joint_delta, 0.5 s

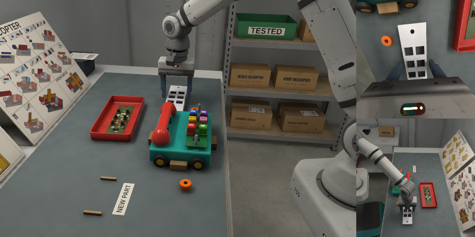R joints 44 30 95 0 55 -122, 458 -386 45, 0 0 -100, 98 -20 0, 71. Torso joints 391. Camera 547 510 464, -9 -86 -49, -100 10 2

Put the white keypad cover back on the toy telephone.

R500510507500484500500
